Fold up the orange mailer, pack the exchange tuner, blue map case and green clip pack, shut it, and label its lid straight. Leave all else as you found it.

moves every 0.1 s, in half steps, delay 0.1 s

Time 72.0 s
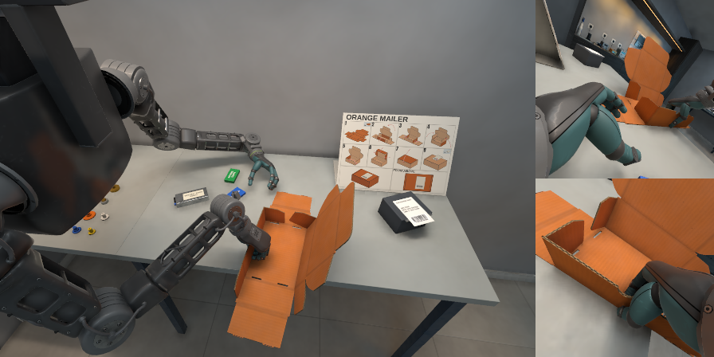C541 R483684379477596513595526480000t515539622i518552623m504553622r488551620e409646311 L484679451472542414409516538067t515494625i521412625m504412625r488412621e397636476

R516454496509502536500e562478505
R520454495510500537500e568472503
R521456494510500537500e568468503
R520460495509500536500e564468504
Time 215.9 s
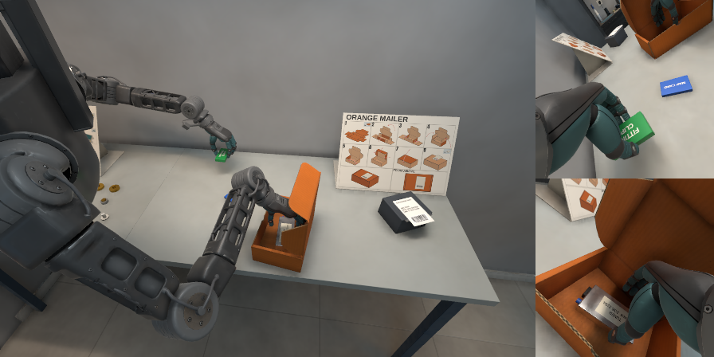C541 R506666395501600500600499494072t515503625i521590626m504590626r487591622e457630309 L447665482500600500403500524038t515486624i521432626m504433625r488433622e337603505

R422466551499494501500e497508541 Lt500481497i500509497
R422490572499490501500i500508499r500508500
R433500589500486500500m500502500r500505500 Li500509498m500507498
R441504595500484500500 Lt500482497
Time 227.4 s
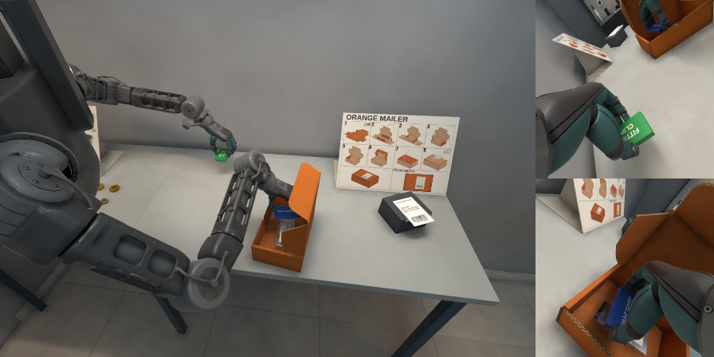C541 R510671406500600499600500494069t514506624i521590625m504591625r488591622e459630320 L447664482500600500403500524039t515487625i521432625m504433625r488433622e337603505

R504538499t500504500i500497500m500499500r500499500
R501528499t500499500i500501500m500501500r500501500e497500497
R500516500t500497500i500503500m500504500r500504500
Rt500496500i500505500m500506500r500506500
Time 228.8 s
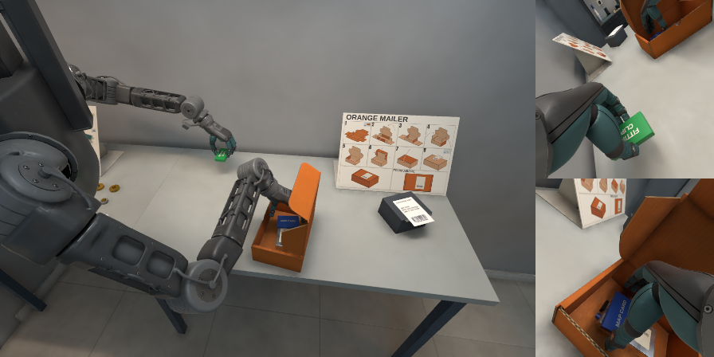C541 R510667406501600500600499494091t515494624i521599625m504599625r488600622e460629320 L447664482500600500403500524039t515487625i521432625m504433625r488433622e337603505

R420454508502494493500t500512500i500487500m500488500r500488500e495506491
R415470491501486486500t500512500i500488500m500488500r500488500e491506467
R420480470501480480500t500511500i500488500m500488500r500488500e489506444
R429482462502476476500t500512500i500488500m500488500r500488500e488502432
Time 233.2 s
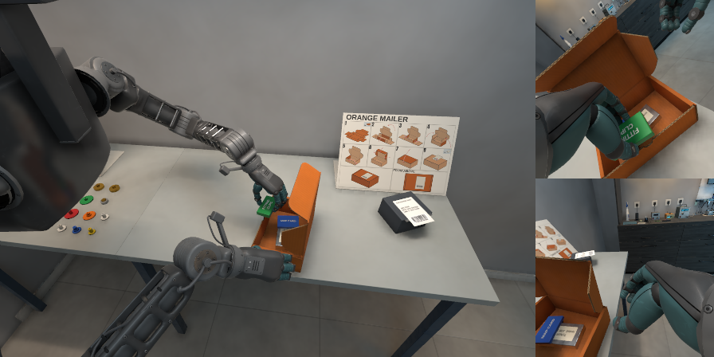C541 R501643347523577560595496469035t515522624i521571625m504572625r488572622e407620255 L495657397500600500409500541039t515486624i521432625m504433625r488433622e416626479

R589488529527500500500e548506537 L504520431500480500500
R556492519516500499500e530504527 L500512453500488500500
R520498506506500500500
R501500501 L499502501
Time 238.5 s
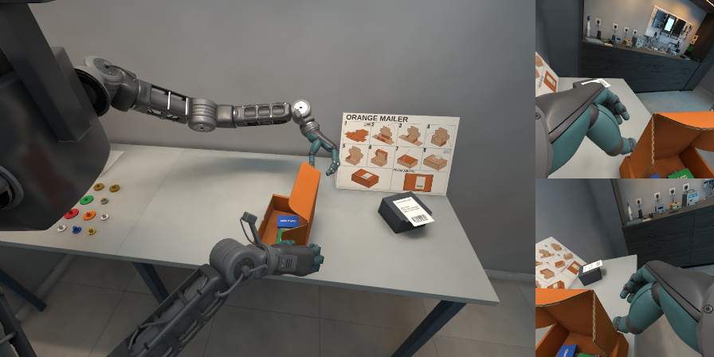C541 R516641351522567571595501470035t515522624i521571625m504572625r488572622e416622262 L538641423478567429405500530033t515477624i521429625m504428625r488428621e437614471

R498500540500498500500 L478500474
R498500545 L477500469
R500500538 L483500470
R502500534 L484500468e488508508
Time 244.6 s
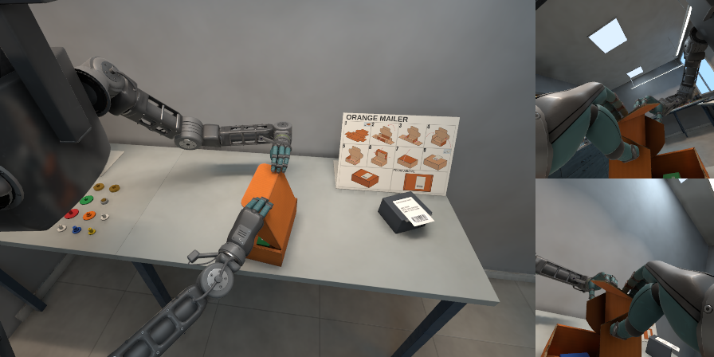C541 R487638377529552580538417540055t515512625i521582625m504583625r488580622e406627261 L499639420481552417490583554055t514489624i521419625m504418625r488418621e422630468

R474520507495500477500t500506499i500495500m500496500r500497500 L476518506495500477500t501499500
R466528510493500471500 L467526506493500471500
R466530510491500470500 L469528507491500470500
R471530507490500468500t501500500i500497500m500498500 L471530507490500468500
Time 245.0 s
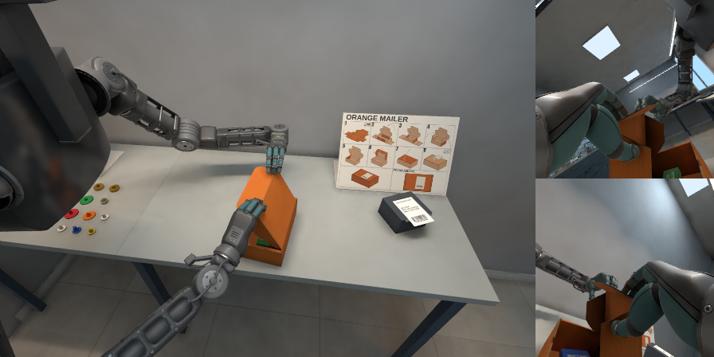C541 R482642378537550578524413544049t515517624i521580626m504582625r488576622e398632265 L495642421489550414503586550055t515488624i521419625m504418625r488418621e416633468

R473530506490500471500t500501500i500496499m500496499 L473530506493500469500t500501500i500498500m500498500r500498500
R472510490482502487500 L480520505498500480500
R474480472476506506500t500504500i500494500m500494500r500498500 L491506502505500493500t499502500
R481462477482512519500t501506500i500496500m500496500r500497500 L501498499507500499500
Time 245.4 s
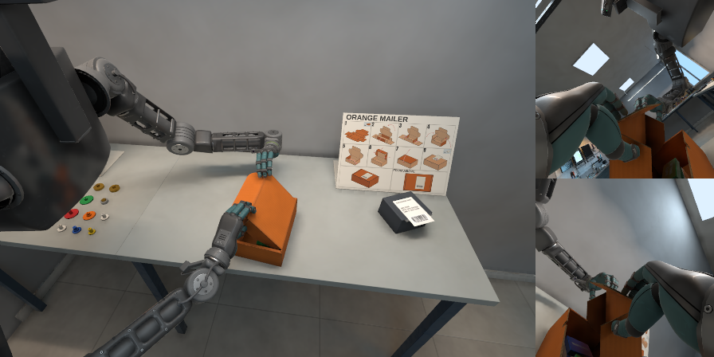C541 R477646379545550574512415551048t515516624i521578625m504580625r488576622e394633265 L490647423498548412518587547057t515489624i521417625m504417625r488416621e413635467

R480468502495520527500t501506499i500496500m500497500r500496500 L501498499508500500500
R475474529503524530500t501507499i500496499m500496500r500496500 L497498503508500500500
R476476533506524530500t500500501i500499500m500499500 L497498503508498500500
R479476530506524527500t499501501i500497501m500496501r500496500e519504512 L500498500508498500500i500501500
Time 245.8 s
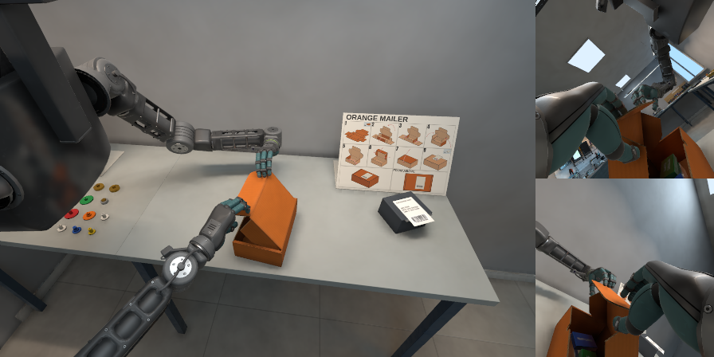C541 R472640378543563565533422553036t516523623i521573625m504575625r488572622e399624256 L490647423498553415518584551060t515490624i521416625m504416625r488416621e412635469

R479478530505524528500t499501501m500496501e518512519 L500498500508500500500m500502500
R479476533506524530500t500503500i500496500e513522529 L500498500508500500500
R482482528506520524500t500505499i500496499m500498499e507524531 L500498500507498502500i500502500
R491490514504512513500t502520494i500488497m500494498e504514519
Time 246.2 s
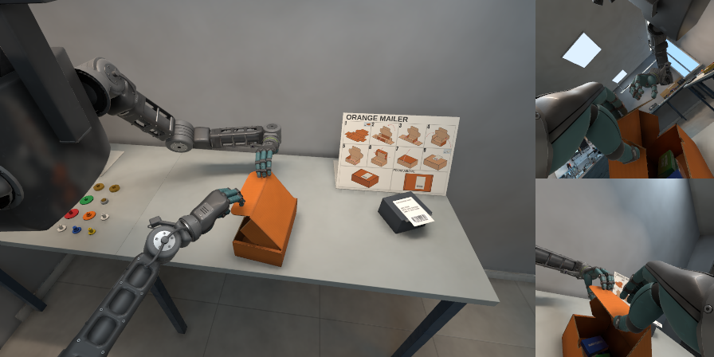C541 R467635385540569560560431540030t515525624i521569625m504570626r488568622e403628261 L490646423499558419518580557060t514491624i521416625m504416625r488416621e411634471

R497498503t500501500i500499500m500499500e500506506 Lt501498501
Rt501509498i500495499m500496499
R500500500500500500500t499490503i500505502m500501501 L500500500t501500500i500501500
Ri500503501 Lt500495499i500504500r500505500
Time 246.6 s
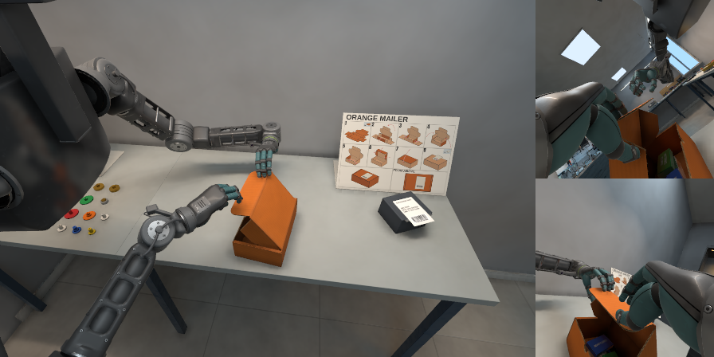C541 R466634386539570560564432537015t516535622i521563624m504566624r488568622e403628262 L490646423499559419517580558059t515490625i521416625m504416625r488416621e411634471

R500500500m500501501 Lt500493499
R499498501500502503500 Li500504500m500503500r500505500
R497496503 Lt501494500i500505500m500504500r500504500
R496496504500502503500 L500502500503500500500i500506500m500504500
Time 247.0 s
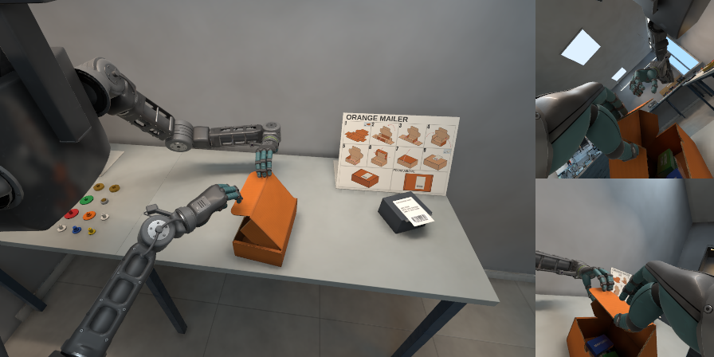C541 R466634386539571559565433537025t515527625i521567625m504567625r488568622e403629263 L490646423499559419517580558054t515486624i521417626m504416625r488420621e411634471

R492492512502508509500 L500502500506500500500m500504500r500501500
R486484524505518520500 L499500501506500500500t500496500m500505500
R482480530506524527500 L500500503508498500500t500498500m500504500
R482482530505524528500t500502500i500498500m500499500r500499500 L500500503508498500500t500501500i500502500
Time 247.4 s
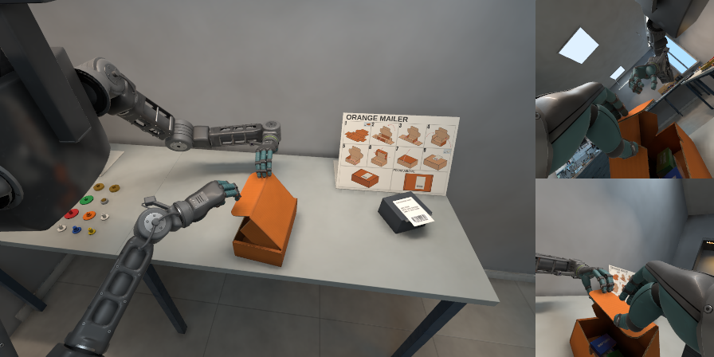C541 R464632389537573558574439529025t515527625i521567625m504567625r488568622e403634271 L490646424499561421517578560049t515483624i521421626m504417626r488422621e411634472

R486488532503524530500t500506500i500495500m500495500r500495500 L501500501510498502500i500501500
R492492532503524530500t500506500i500495500m500495500e507534578 L500500500510498502500t500502500i500500499m500503499
R496498531503522530500t500505500i500494500m500495500r500495500 L501500501508498500500
R502504528503522530500t500505498i500497499m500498499r500496500 L500500500508498500500t500501500
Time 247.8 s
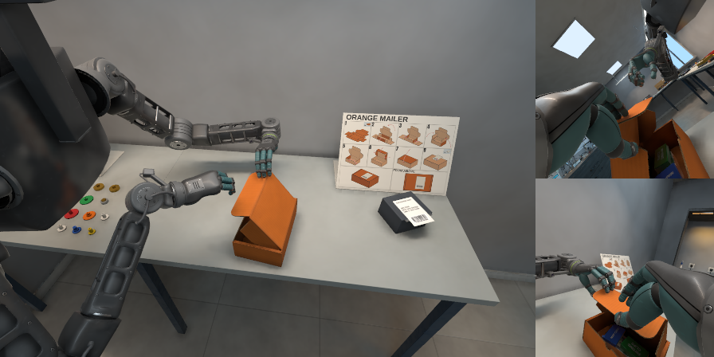C541 R462629396530578555589456513016t515532625i521562626m504563625r488563622e404641287 L490645424500566425517574565051t515485624i521420625m504416626r488422621e410633473

R503510530502522531500t501516495i500490497m500495498 L500498500508498500500t500501500
R507514531502522531500t500506498i500496499m500498499 L500500503510500502500t500505500i500496501m499500500r500494500
R509514530502522531500t501512496i499492498m500496499 L500500503510500502500
R507514529502522531500t502516493i499490496m500495498 L501498501508498500500
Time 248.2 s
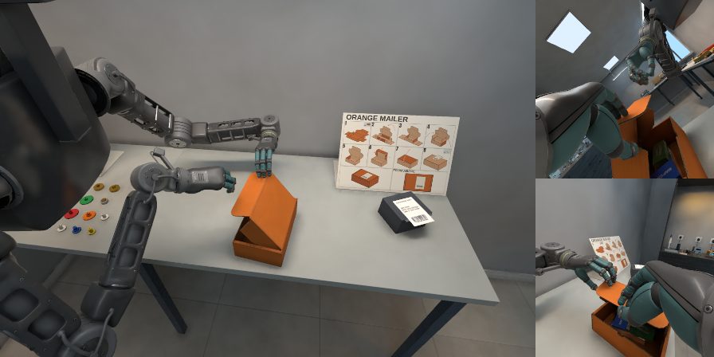C541 R462632402520583552597478498000t516542622i521555624m504559624r488560622e404645304 L490645424500571429516570570056t515487624i521418625m504415625r488419621e410632475

R506514530502522531500t499491503i500505501m500501501 L500498500508498500500m500503500r500499500
R507516529500522530500t500489504 L500500500508498500500
R509514530500522530500e519490562 L500500500508498500500m500504500
R509514527502522531500e541482547 L500500500510498502500
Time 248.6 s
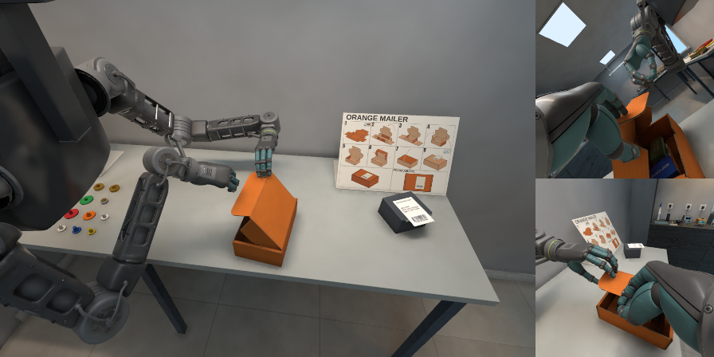C541 R464636408509585551598501482007t515537624i521559625m504559625r488560622e404645319 L490645425501575433515566574059t515490624i521416626m504414625r488416621e409632476

R508510520500516524500e538484530 L500500500507500502500m500505500
R502506509500508511500e519492512 Lm500506500
Lm500507500
R499500499
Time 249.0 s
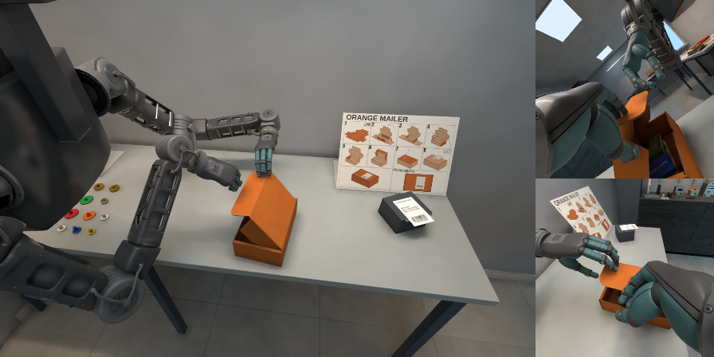C541 R464637412502586551595514472010t515534625i521560625m504559625r488560622e410643323 L490644425501577436515563576059t515490624i521416626m504414626r488416621e410631477

Lm500507499
hold
R509510498e510498488 L500502500m499507499
R519522494e522494471 L499502501503498500500m499507499
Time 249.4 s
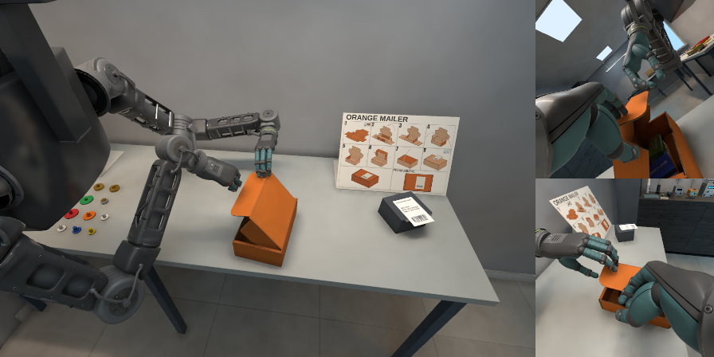C541 R465638412502586551595514472010t515534625i521560625m504559625r488560622e410643322 L490644425501577436515563576059t515490624i521416626m504415625r488416621e410631477

R520534492499500493500e520496465 L496504501m499507499
R510538496496500484500e505500468 L494506503504498502500t500501500r500499500
R501538499494500479500 L490508504506500503500
R501534499493500474500 L490510504506500503500
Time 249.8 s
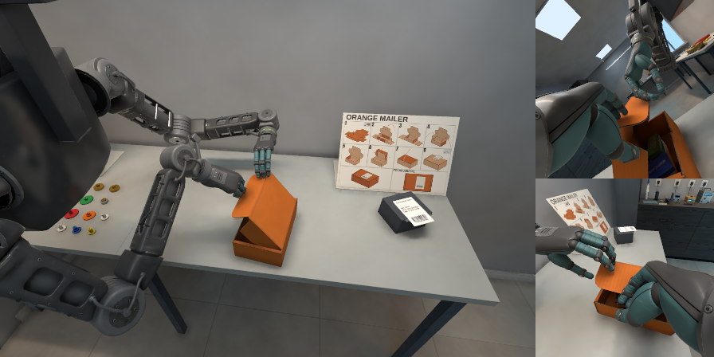C541 R468644410509586550596507472010t515534625i521560625m504560625r488559621e413642317 L489645425501578437514562577059t515490624i521416626m503416625r488416621e408631478

R506530497491500470500r499502500 L493510504504500502500
R506526497491500467500 L493508504504500502500t500501500i500499500m500504500r500499500
R507522499491500467500 L491508502506500500500
R507522499491498467500r500503501 L493508501504498502500m501502500
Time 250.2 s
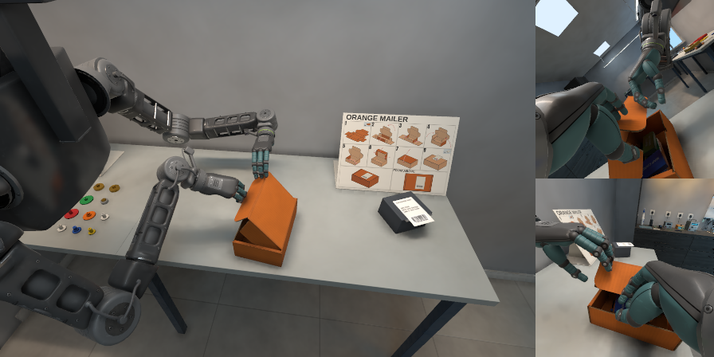C541 R470651410530585543594481472010t515534625i521560625m504560625r487558621e411643311 L487646426500580440514559579058t515491624i521416626m503420625r487413621e407631479

R507522499491498467500 L491510502506498503500m501499500
R507526496490500466500e506496483 L489512502507500502500t500501500i500499499m500495500
R510526496491500464500r500503501e509496486 L489514502507500502500m500494500r500502501
R512526495493500466500r499504501e506498489 L489514502508500503500
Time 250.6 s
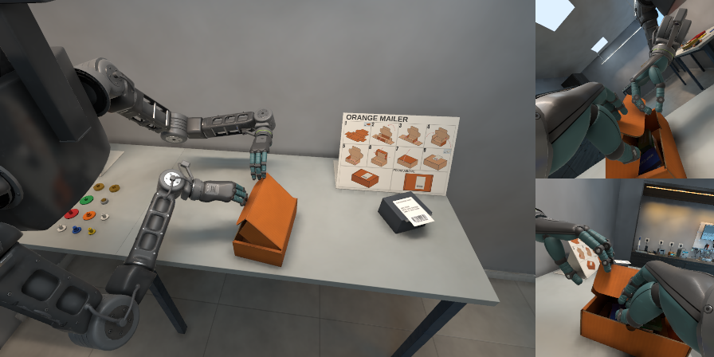C541 R472655409551578537586456475010t515534625i521560625m504560625r488559621e412642308 L485648427500582443513556582061t515491624i521415625m504416625r487412621e404631480

R510532496491500467500e503498494 L484520504510500505500r500503501
R509538498491500470500 L480526505513500505500r500504500
R506528500494498479500 L483522505510500505500r501505500
R504512499r500505502 L491512502
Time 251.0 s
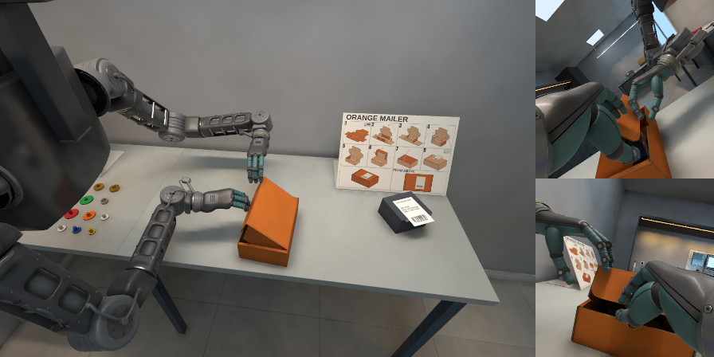C541 R474662409566568533575438478010t515534625i521560625m504560625r487559621e412642307 L482652428498586449511551585062t515492624i521415625m504414625r487411622e402631482

Lr501506500
R503498500500500500500r500505502
Rr500502501 Lr500499500
L500496500503500500500t500495500i500506500m500505500r500505500
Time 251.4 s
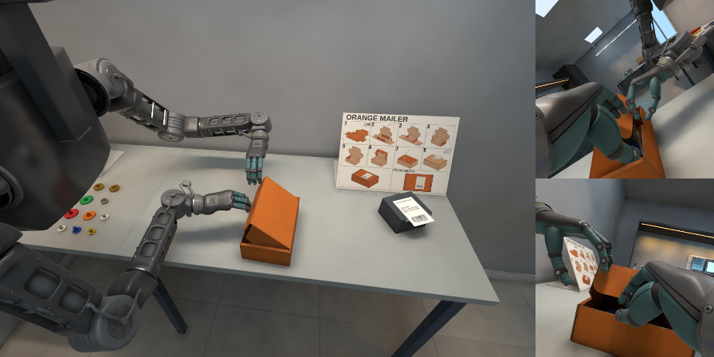C541 R474662408566567533575437479010t515534625i521560625m504560625r487563623e412642307 L481653429498586449511551586062t515492624i521415625m504414625r488417622e402631482

L499476499511498500500t500488500i500513500m500512500r500512500
Rr500499500 L497452494521496502500t500488500i500513500m500512500
Rr500499499 L503440486528496504500t500489500i500512500m500512500r500512500
Rr500499499 L511446474530494505500t500490500i500510500m500511500r500506500
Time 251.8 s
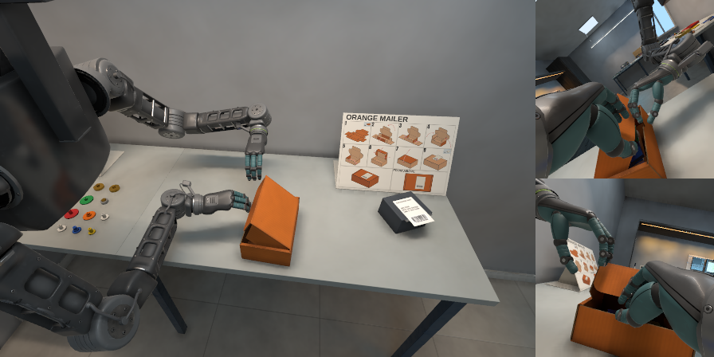C541 R474662409566567533575437479010t515534625i521560625m504560625r488562622e413642307 L481645428497592462509538592037t515480624i521429625m504427625r488429622e403627486

Rr500499499 L526462454527496505500t500491500i500504500m500504500r500506500
Rr500499500 L539480439523496504500t500496500i500503500m500504500
L548488431520496504500t500498499m500501500
L548490431520496504500t501488496i499508498m500505499
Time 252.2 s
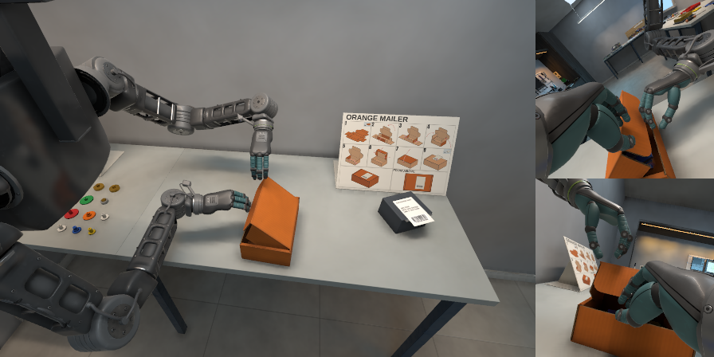C541 R474662409566567533575437479010t515534625i521560625m504560625r488560622e412642307 L488640417496598479504521598023t515472624i521434625m504434625r488435622e416624481

L546490432523496504500t500496499i499501500m500501500
L545494431521496502500t501488497i499505499m500503499
L538508438518498502500t500506502i500497501m500499500
Rr499500500 L529526449515498502500m500499501
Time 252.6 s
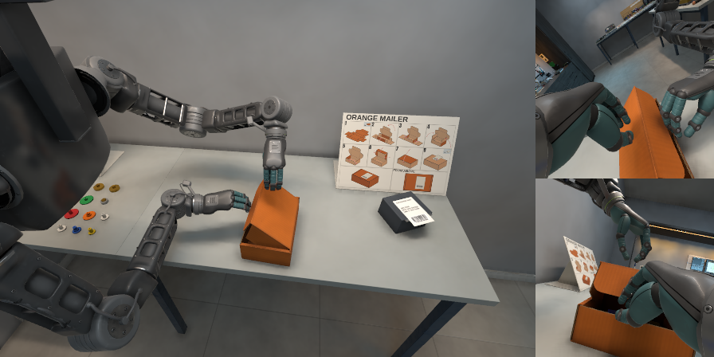C541 R474662409566567533575437479010t515534625i521560625m504560625r488560622e412642307 L496639405494600492502508600010t516463622i520439624m504437624r488435622e427622474

L520540460510498502500
L511544468506498500500
L498540483504498499500
L485532495
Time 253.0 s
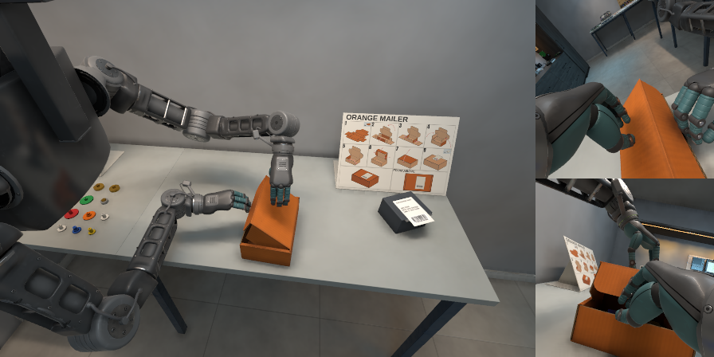C541 R474662409566567533575437479010t515534625i521560625m504560625r487560622e412642307 L500647397493600499501501600020t515471624i521436625m504435626r488435622e433621466

R504498496500494500500 L484522504
R510496490500490500500r500501500 L491510502
R513496488500488500500 L496508501
R512500489501490501500 L493508501
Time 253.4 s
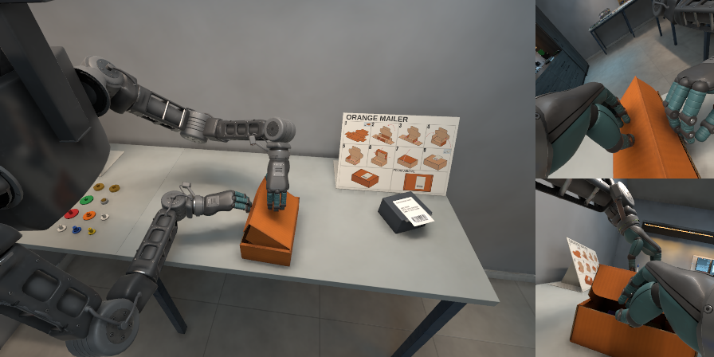C541 R475662407564567536576437483010t515534625i521560625m504560625r487558621e414641303 L497651397493600500500500600020t515470624i521436625m504435626r488435622e430623467

R509504492r500504501 L491512502
R509508495 L490514501
R507506499r500505502 L493512501
R506502500r500506502 Lt502502501
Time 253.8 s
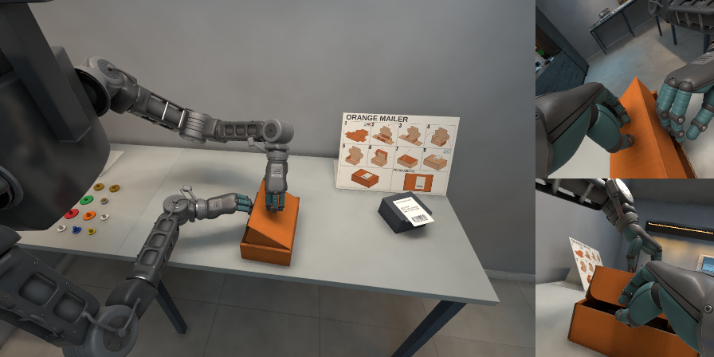C541 R476663406563568538576438484010t515534625i521560625m504559625r488557621e414641301 L496652398494600500500500600020t514470624i521436625m504435626r488435622e429624467

hold
Rr499506502
Lt503502501
R503500500500498497500r499506502 L496506501
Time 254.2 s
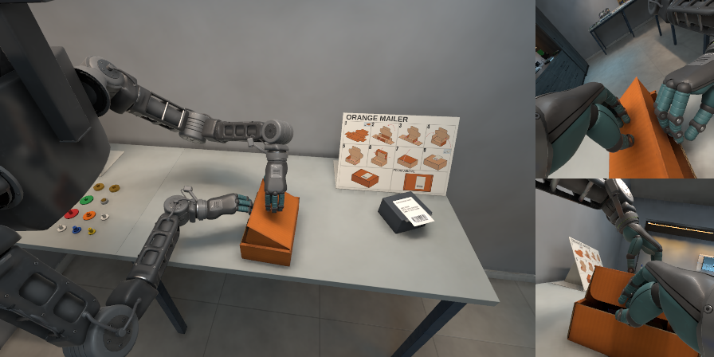C541 R477663406563568538576438484010t515534625i521560625m504560625r488559622e414641301 L496652398494600500500500600020t514470624i521436625m504435626r488435622e429624468

R500508500499498496500r499506501 L489512502
R496516501499500493500 L480520505
R493518504499500493500r499506501 L476524506t504503501
R490512504499500493500r499506501 L476524506t505503501
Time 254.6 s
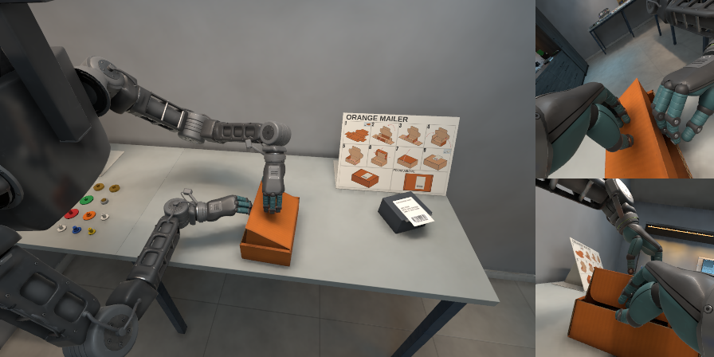C541 R476665406565566538574435485010t515534625i521560625m504560625r487560622e414641302 L494654398494600500500500600020t513470624i521436625m504435626r488435622e427625469

R481498504 L480522505t506503501
R472490505e497502500 L484520504
R466484507 L487518504t506503500
R466484507r500499500 L489516502t504502500
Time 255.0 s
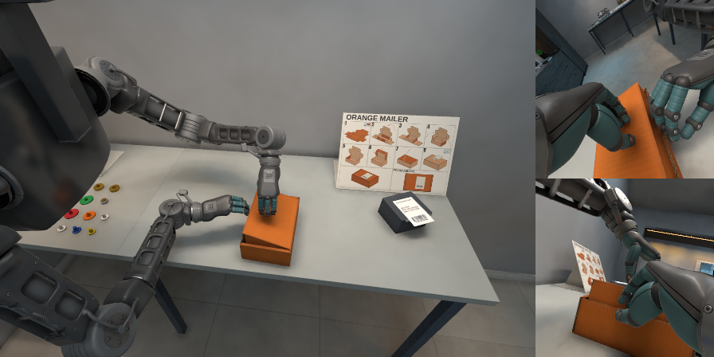C541 R471664408567564537573433485010t515534625i521560625m504560625r487565622e412642303 L490658399493600500500500600021t517472625i521436625m504435626r488435622e423627471

R477490505r501496499 L489520502
Rr501495499 L489528502t502501500
L490530501t501501500
L490528501
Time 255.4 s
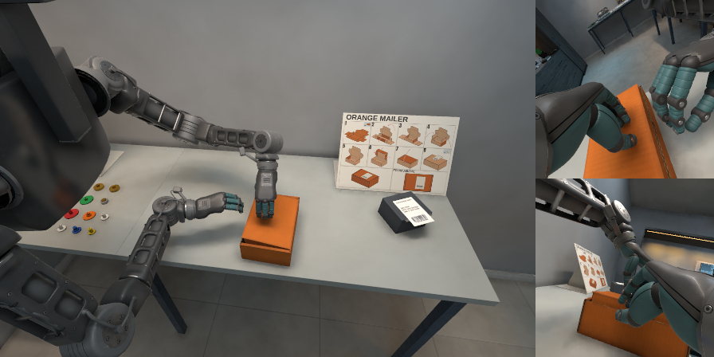C541 R468663408567564537573433485010t515534625i521560625m504560625r488560621e411642303 L488663399493600500500500600022t518472625i521436625m504435626r488435622e421628471

L491522502t499500500
L496514501
L497508500t498499500
Lt498499500
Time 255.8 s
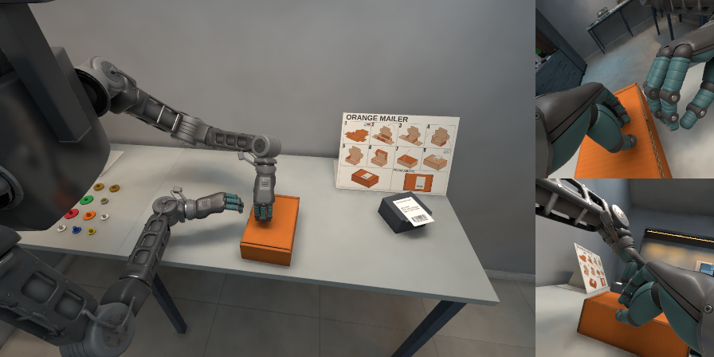C541 R468663408567564537573433485010t515534625i521560625m504560625r488560621e411642303 L487666399493600500500500600022t517472625i521436625m504436625r488435622e419629472

hold
Lt499499500
hold
Lm500499500
R492500500499498501500t500494500i500506501m500506501r500506500 L499500501
R455498495496496504500 L499488501
R414496492493492507500i500505500m500505500 L500474500
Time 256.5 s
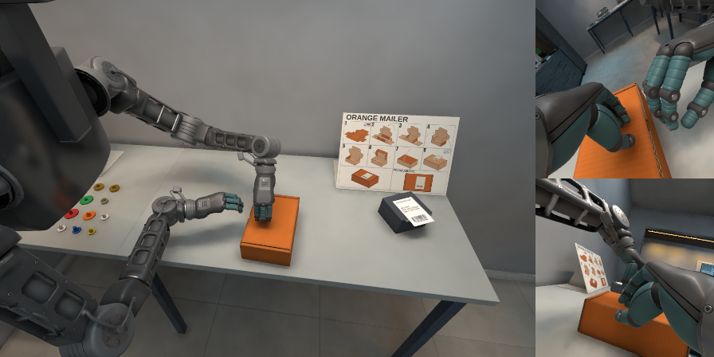C541 R467663408566565537573433486016t515532625i521563625m504563625r488563621e411642303 L487666400493600500500500600020t515471624i521436625m504435625r488435622e419629472

R391496489490492510500r500502500e465510477 L499464499
R391496489490492510500t500499500e468508480 L496464498500498500500
R394496489490490510500e465508483 L487472498500494500500
R393496487488490511500e461508484 L476482498500492500500
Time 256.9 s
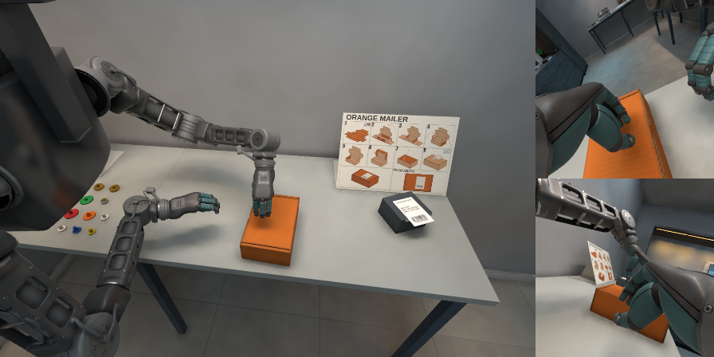C541 R442662406558572537579438497023t515528625i521566625m504566625r488566621e402645298 L486659399494600500498500600021t515471624i521436625m504435625r488435622e420628473

R400496478487488512500e467504479 L466492496501490499500
R419494469484486515500e477498467 L466498496500488497500
R477494448481484518500e504484442 L466500496500488497500
R531492433478482520500e531468422 L466500496500488497500
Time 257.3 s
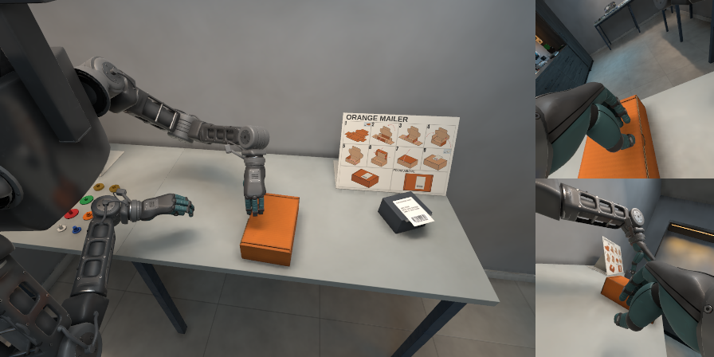C541 R425662399546582533585448511023t515528625i521566625m504566625r488566621e398644290 L478658399495600500490500600021t515471624i521436625m504435625r488435622e414629477

R571492423477482519500e552454411 L468500495500488497500
R581492422478482520500e556442413 L466500496501488499500
R582492424478482520500e554432414 L465500497501488499500
R582490424479482519500e551426420 L466500496500488497500
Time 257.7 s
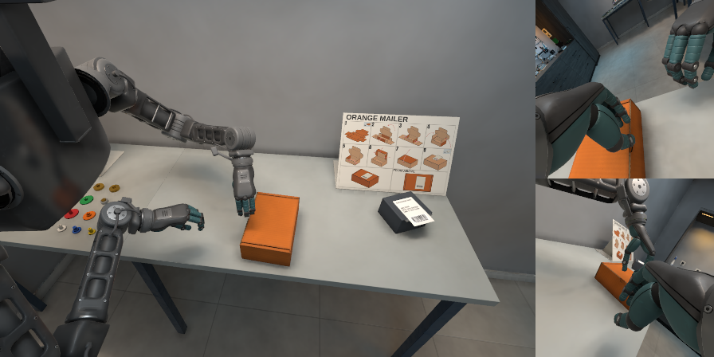C541 R440660382529593524588464530023t515528625i521566625m504566625r488566621e409632272 L471657398497600500481499598021t515471624i521436625m504435625r488435622e407630480

R582492424479482519500e548420425 L466502496499488499500
R582492424478482520500e544416432 L465500494499488499500
R581492425478482520500e538414441 L463500496501488499500
R581494425479482522500 L465500497501488499500
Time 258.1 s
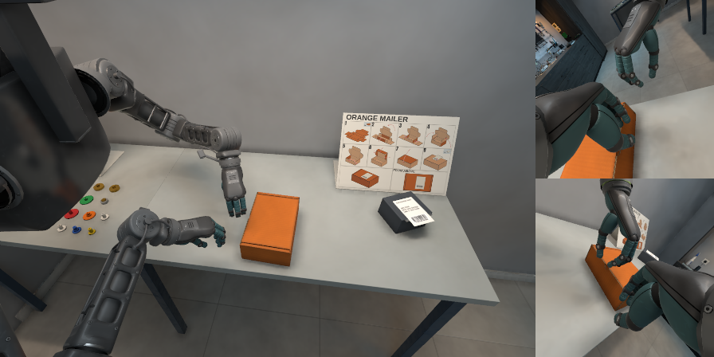C541 R456659366514598512587482547023t515528625i521566625m504566625r488566621e418615257 L464657397499600500473500596021t515471624i521436625m504435625r488435622e400631483

R581494425479482522500 L466502496500488497500
R575492431481484518500 L468502497500488497500
R547494457488490511500 L479500498
hold
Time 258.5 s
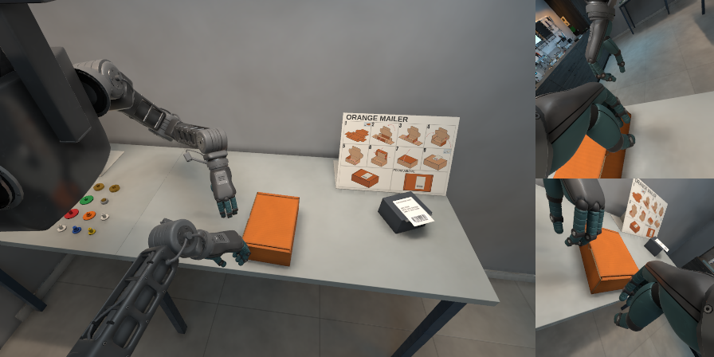C541 R470657352501600500582499557023t515528625i521566625m504566625r488566621e422602251 L458658397500600500465500594021t515471624i521436625m504435625r488435622e394631485

R500502500
hold
hold
hold
hold
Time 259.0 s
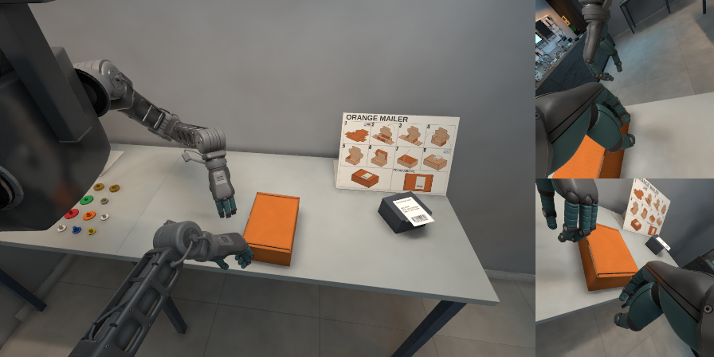C541 R470658352501600500582500558023t515528625i521566625m504566625r488566621e422602251 L458658397500600500465500594021t515471624i521436625m504435625r488435622e394631485

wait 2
B502500501
B507499506
R500500500 B515497512
B524496518
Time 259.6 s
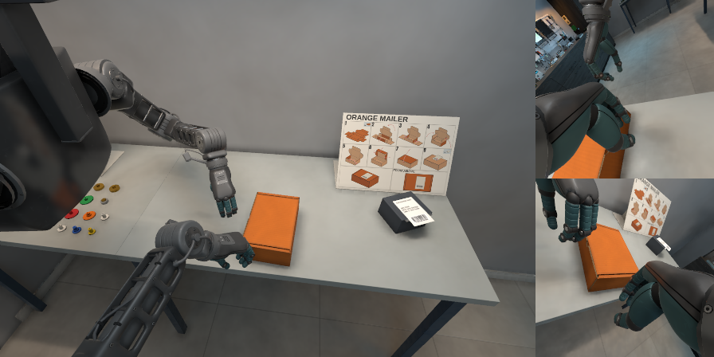C541 R472658353500600500581500558023t515528625i521566625m504566625r488566621e424602251 L459658397500600500464500593021t515471624i521436625m504435625r488435622e394631485

B532495524
B540493530
B547491536
B553488540
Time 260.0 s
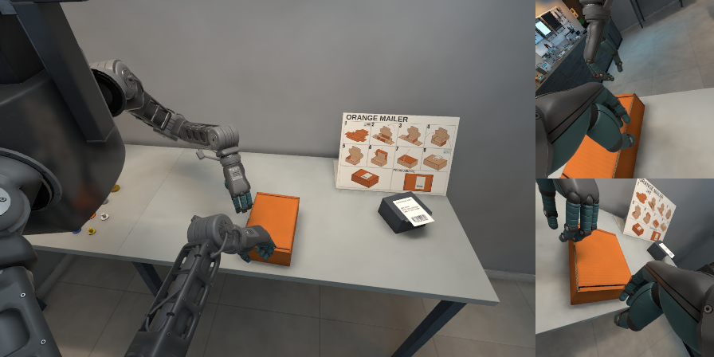C541 R490658359500600500576500565023t515528625i521566625m504566625r488566621e453602254 L473658403500600500456500590021t515471624i521436625m504435625r488435622e401631484

B557485544
B561483547
B565480550
B567476552
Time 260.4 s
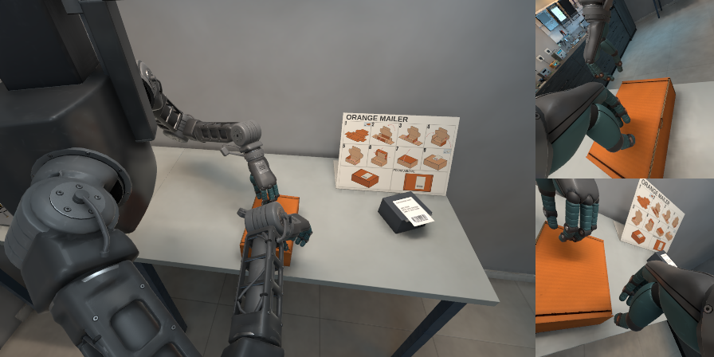C541 R514658368500600500567500574023t515528625i521566625m504566625r488566621e483602258 L492658409500600500446500584021t515471624i521436625m504435625r488435622e409631482

B567472553
B566470553
B564468552
B561467551
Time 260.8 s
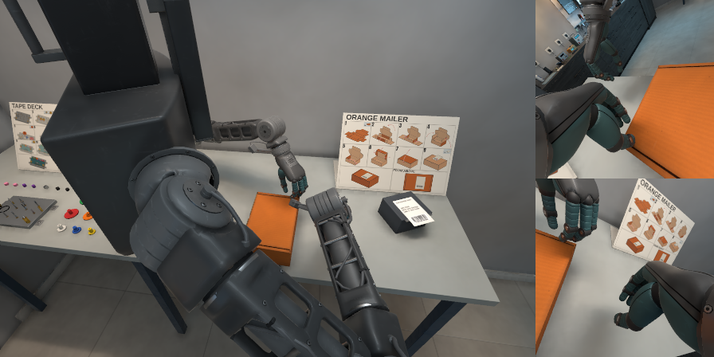C541 R546658381501600500554500584023t515528625i521566625m504566625r488566621e540602269 L518657418500600500432500573021t515471624i521436625m504435625r488435622e425631474

B557466549
B552466546
B547467542
B541469538
